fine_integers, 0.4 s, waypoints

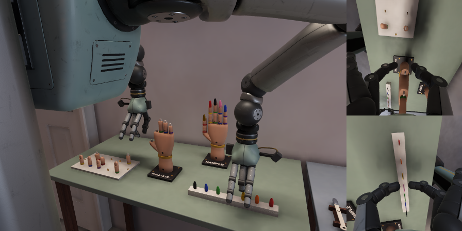R 360 -320 68, -9 0 -100, -100 1 9, 16, tips 0 -18 129, 23 103 129, 0 16 131, -23 103 129. L 449 102 169, -3 -1 -100, 100 0 -3, 28, tips 0 24 144, 23 -100 131, 0 -22 146, -23 -99 131. Base. Camera -251 -394 473, 86 43 -27, 43 -90 -5
35996,-31986,6810,21682,-21858,-948,1555,0,-1753,12897,2303,10291,12882,0,1572,13058,-2303,10252,12888,44880,10154,16875,-22058,-22146,377,2839,0,2386,14437,2303,-10048,13085,0,-2223,14620,-2303,-9934,13139,0,0,0

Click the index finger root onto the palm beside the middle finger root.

35966,-31962,6797,21683,-21863,-950,1536,0,-1740,12902,2303,10283,12890,0,1557,13101,-2303,10260,12879,44334,18144,8659,-22214,-22158,12,2885,0,2366,14523,2303,-10144,12993,0,-2213,14617,-2303,-10234,12939,5,-4,-3
